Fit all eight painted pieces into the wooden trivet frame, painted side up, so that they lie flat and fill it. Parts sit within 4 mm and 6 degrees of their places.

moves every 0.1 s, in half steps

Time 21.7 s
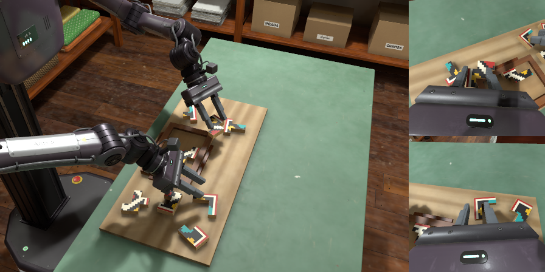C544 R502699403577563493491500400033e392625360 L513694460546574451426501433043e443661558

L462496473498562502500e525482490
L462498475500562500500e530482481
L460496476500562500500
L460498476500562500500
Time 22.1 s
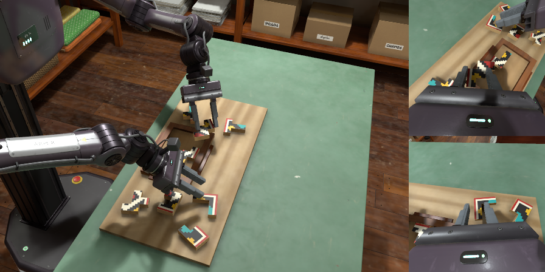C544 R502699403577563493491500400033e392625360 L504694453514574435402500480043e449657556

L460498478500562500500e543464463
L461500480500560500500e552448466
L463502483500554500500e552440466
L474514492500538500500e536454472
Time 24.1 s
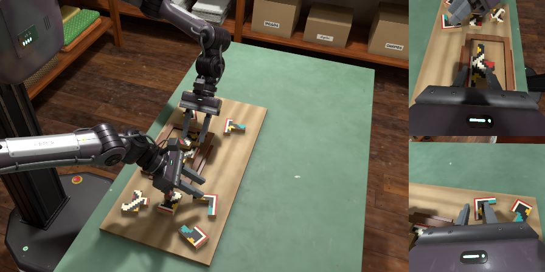C544 R502699403577563493491500400033e392625360 L494699447478574437406500533043e462642548

L498502502500498500500
L498506502
L500506500
L498508500
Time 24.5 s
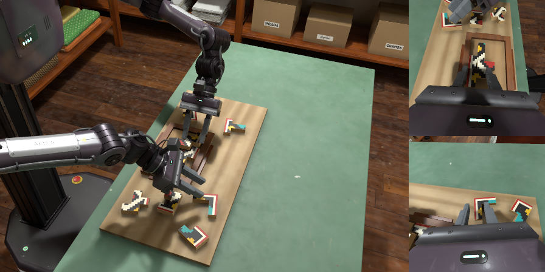C544 R502699403577563493491500400033e392625360 L495700447478574437405500533043e462643548

L498508500
L498510502
L498510502
L498508500
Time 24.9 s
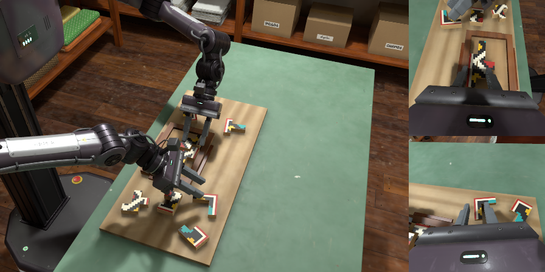C544 R502699403577563493491500400033e392625360 L495702447478574437405500533043e461643547

L497506496
L499506496
L498506498
L498502500
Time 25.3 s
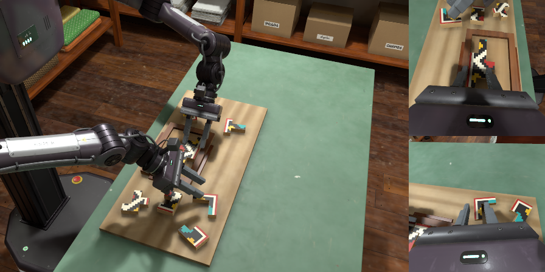C544 R502699403577563493491500400033e392625360 L495704447478574437405500533043e461644546

hold
hold
R506514501 L496498503500500500510
R514528500 L496498503500500500506
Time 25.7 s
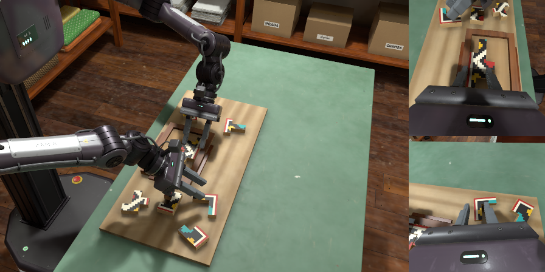C544 R502700403577563493491500400033e393626360 L495704447478574437405500533043e461644546

R516534500 L498500500
R514530498
R506518501 L498498500
hold
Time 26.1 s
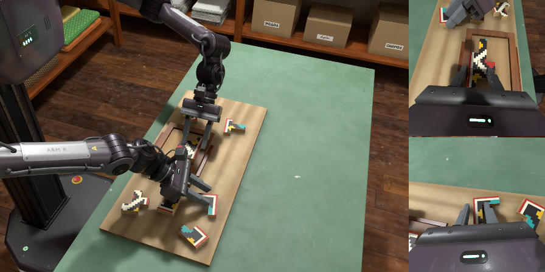C544 R506706403577563493491500400033e396629363 L495704447478574437405500533049e461644546

R498498500
R498498500500502500482
R498500500
hold
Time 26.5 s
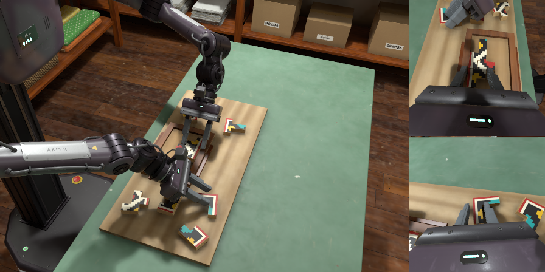C544 R506706402577563492490500401033e396629363 L495704447478574437405500533049e461644546

hold
hold
hold
hold
R498498500500500500493
R498498500500500500504
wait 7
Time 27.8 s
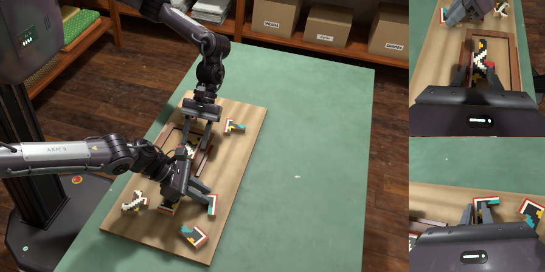C544 R506707402577563492490500401021e396629363 L495704447478574437405500533049e461644546

R498468500 L499468508
R498440500500504500500 L499442520500496500484
R502442500500524500500 L496454557498486500500e486486569
R502464498498546500500 L494484594494476501500
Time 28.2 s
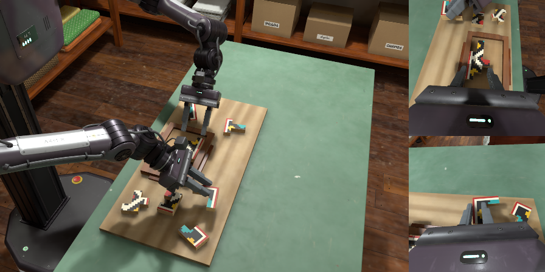C544 R506697401575563483478501403021e396627362 L495696455483574435403500526049e460641554

R504478501498556500500 L495502616494470501500
R506490499500560500500 L496508620494468501500
R504498497500562500500 L493510618494468501500
R501502496500562500500 L492508610494470501500
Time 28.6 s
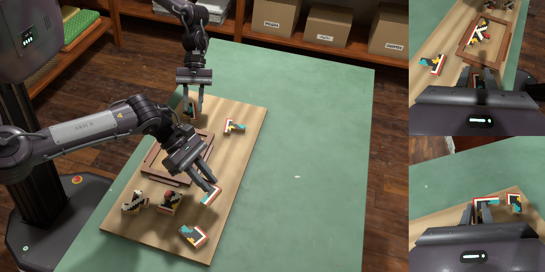C544 R508695401561563452438500422021e406638374 L494698481499571429400500501033e445639581

R497504496500560500500 L494506584496478501500
R496510499500558500500 L494504557498486500500
R494520499498550500500 L497502531498492500500
R494528499498536500500 L498500514498496500500
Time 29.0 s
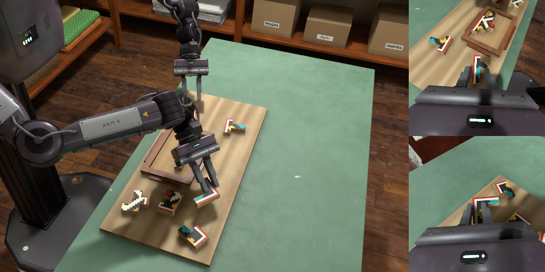C544 R507698401537563432412500452021e414650394 L493699492506569428400500492033e436632592

R496534499500520500500 L497500505500498500500
R496534499
R496524499
R496510501 L498498498
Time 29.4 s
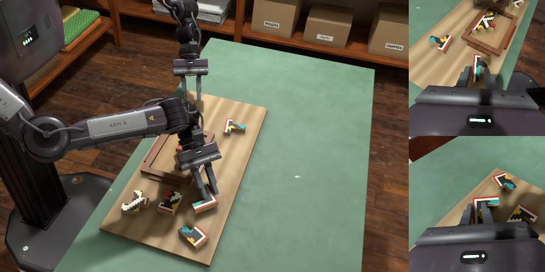C544 R507704401533563430410500457021e416650398 L493699493506569428400500491033e435631592

R498502500
hold
hold
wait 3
R495498497 L498498498
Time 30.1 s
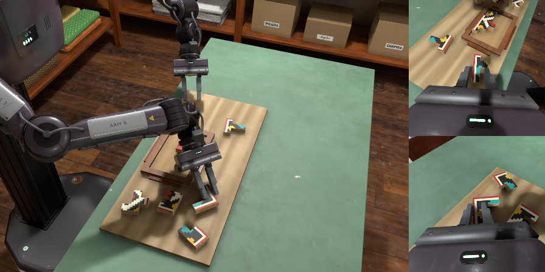C544 R507705401533563430410500457021e416650398 L493699493506569428400500491033e435631592

hold
R495498497 L498498498
hold
hold
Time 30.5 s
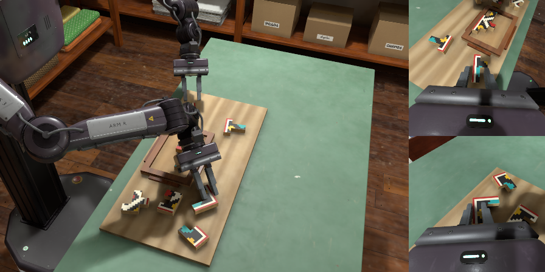C544 R507705401533563430410500457020e416650398 L493699493506569428400500491033e435631592

hold
R498502498
R498504498
R498506498
R496506499500498500510
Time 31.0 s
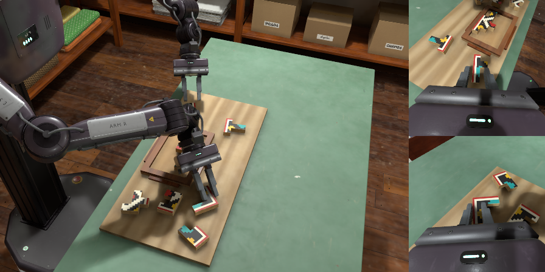C544 R507706401533563430410500457020e416650398 L493699493506569428400500491033e435631592

R496502501500498500507
hold
hold
R498498498
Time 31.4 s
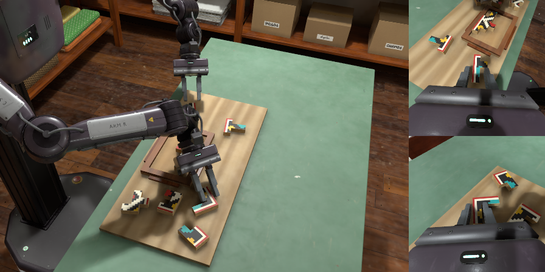C544 R507706401534563430410500456027e416650397 L493699493506569428400500491033e435631592

hold
hold
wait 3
R496470501
R494444503500496498506
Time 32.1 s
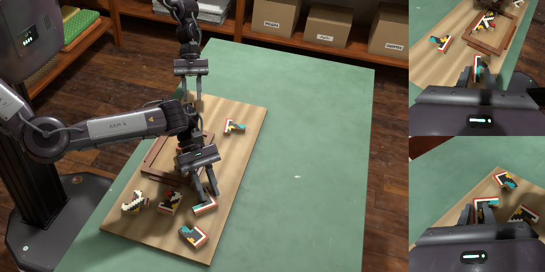C544 R507704401534563430410500456027e416650397 L493699493506569428400500491033e435631592

R491446497500480498500
R491464491500460500500
R492480485500448500500
R492494485500444500500
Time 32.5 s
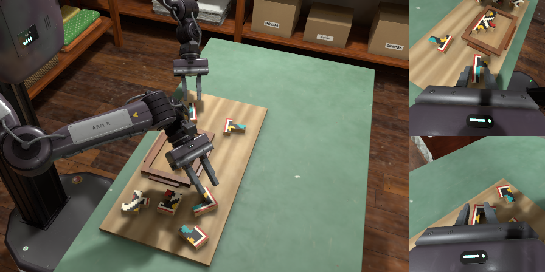C544 R506695400551563442425500434033e410646383 L493699493506569428400500491033e435631592

R490504485500444500500 L498498498
R488506486500444502500
R486504486500442502500
R486502488500442500500
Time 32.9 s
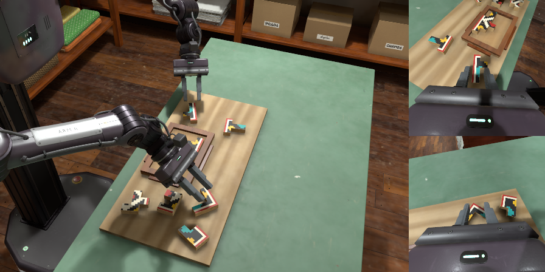C544 R504697397570563468459499409034e400627365 L493699493506569428400500491033e435631592

R486502488502442498500
R486502488502442498500
R486502488500442500500
R484504488500442500500
